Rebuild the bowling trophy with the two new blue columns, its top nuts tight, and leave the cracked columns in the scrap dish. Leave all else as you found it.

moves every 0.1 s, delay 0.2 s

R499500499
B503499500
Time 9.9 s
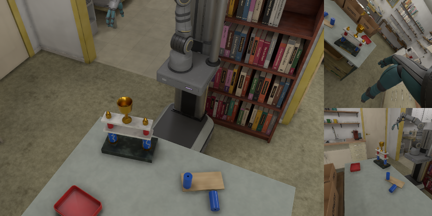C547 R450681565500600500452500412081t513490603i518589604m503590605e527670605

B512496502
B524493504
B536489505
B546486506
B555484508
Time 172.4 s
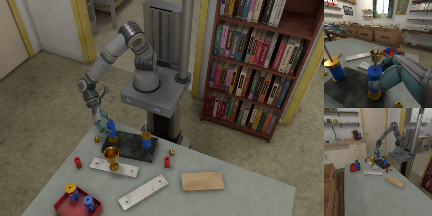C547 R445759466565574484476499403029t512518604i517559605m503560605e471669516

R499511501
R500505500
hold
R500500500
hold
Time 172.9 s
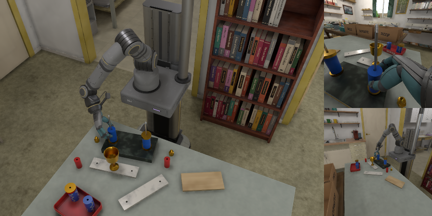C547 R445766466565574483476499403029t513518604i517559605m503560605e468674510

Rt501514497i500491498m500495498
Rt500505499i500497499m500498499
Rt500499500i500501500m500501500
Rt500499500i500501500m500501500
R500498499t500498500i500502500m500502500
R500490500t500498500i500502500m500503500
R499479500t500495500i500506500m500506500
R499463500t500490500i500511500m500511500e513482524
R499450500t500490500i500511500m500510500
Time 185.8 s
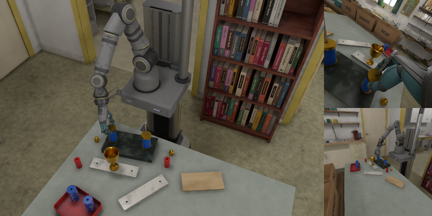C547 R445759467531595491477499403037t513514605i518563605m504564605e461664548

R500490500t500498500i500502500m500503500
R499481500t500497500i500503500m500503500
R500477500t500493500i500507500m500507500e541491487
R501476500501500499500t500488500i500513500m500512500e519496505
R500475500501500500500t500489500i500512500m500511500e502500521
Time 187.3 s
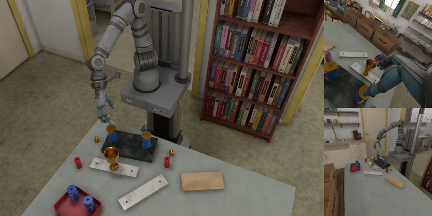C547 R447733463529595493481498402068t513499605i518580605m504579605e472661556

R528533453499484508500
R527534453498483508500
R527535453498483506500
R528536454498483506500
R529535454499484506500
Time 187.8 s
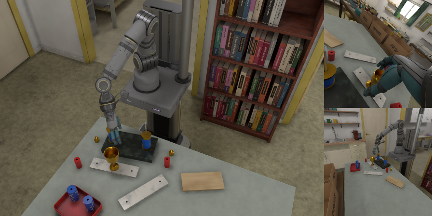C547 R459746444520598498505497400068t513499605i518580605m504579605e487664525

R529535454499484506500
R529534454498484506500
R528534454498483507500
R528534454498483507500e507542465
R526532456499484506500
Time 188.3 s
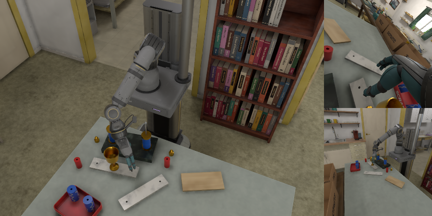C547 R471762424511599501531498405068t513499605i518580605m504579605e493678504

R524530459499486505500
R518525470498490504500
R511520481498494502500
R504512492499497501500
hold
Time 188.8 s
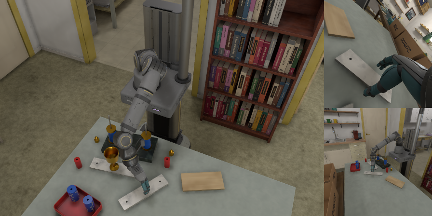C547 R482777406501600501553501415068t513499605i518580605m504579605e494696490

hold
R499499500
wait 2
R498504500
R498510501499499500500
R498514501
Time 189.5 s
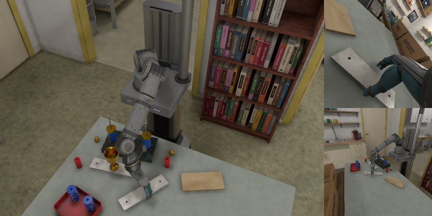C547 R483780403500600500555500416068t513499605i518580605m504579605e493700489

R499515501
R500511501
hold
hold
hold
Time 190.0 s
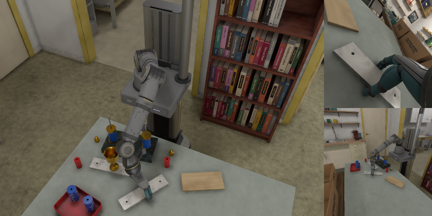C547 R483786403500600500556500417068t513499605i518580605m504579605e492702488

hold
hold
hold
R499499501m500501500
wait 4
Re490495500
Re483491501
Re478490502
Rm500499500e481492502
hold
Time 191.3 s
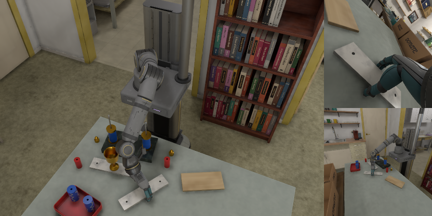C547 R483786404500600500555500417069t513499605i518580605m504580605e490700488

hold
hold
Ri500498500m500498500
Rt500504500i500495500m500495500
hold
Ri500495500m500495500
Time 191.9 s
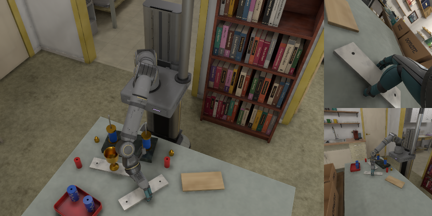C547 R483785404500600500555500417067t513499605i518579605m504579605e485698488

Rt500503500i500495500m500495500
Rt500503500i500495500m500495500
Rt500503500i500495500m500495500
Rt500503500i500495500m500495500
Rt500503500i500495500m500495500
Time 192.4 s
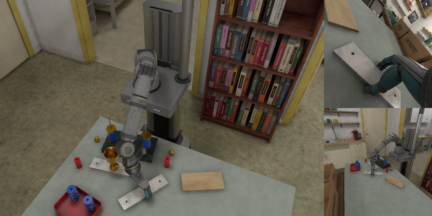C547 R483785404500600500556500417054t513504605i518571605m504571605e485698488

Ri500498500m500499500
Rt500516499i500491499m500496499
Rt501529496i499483497m500492498
Rt502534493i499480496m500490497
R500493500t502534492i499478495m500487497
R500485500i500477495
R499471502500502500500
R498459505500505500500
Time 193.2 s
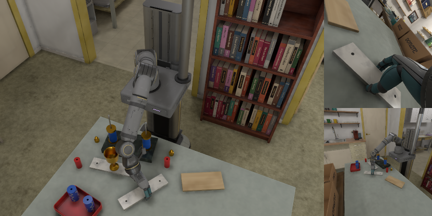C547 R483785404500600500555500417048t513507605i517568605m504568605e485698488

R496447511500509500500
R494442518500511500500
R491443527500514500500
R488447535500516500500
R486453542500517500500
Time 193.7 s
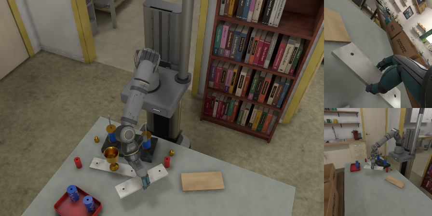C547 R482766408500600500546500411048t513507605i519567605m504568605e488687496

R484457547500518500500
R484461550501519500500
R483462552501519500500
R484464550501518500500
R484467547501517500500t504534492
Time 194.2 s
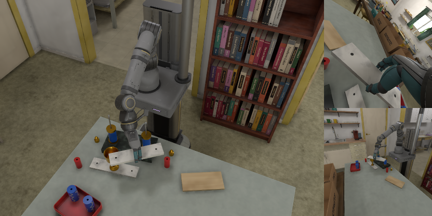C547 R476746427499600499521500402048t512507605i519567605m504568605e489668517

R485470545501517499500
R484469546501517499500
R484467546500518500500
R483468544499517501500
R486477537499515502500
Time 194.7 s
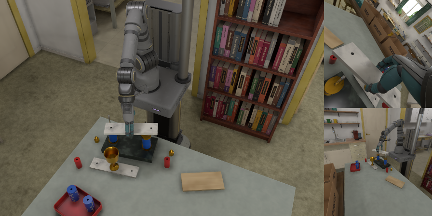C547 R470733448501600501495501400048t514507605i519567605m504568605e476660545

R489493528500511501500
R493506517501507501500
R496515509
R498515503
hold
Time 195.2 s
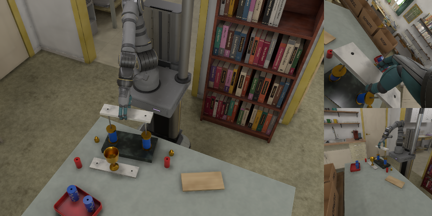C547 R465728462500600499477499403048t514507605i519567605m504568605e470663564

hold
hold
R499501498
R498503496
R498504496
R499504498
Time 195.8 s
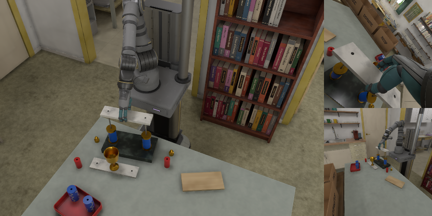C547 R465731462499600500477500403048t514507605i519567605m504568605e471663563

R500504499
R500506500
hold
hold
Rt501534492i498478495
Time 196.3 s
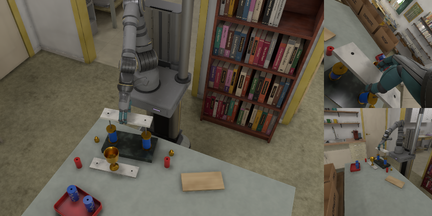C547 R465734461499600500477500403048t514507605i519567605m504568605e472662561

R499499500
hold
R499499500500499499500
R499500501498499498500
R498501501496499497500
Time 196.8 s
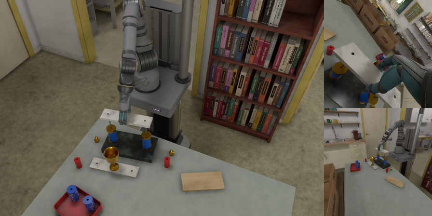C547 R465735461499600500477500403048t513507605i517567605m503568605e472662561

R498502501
R498503500
R499506500
R499506500
R499504501
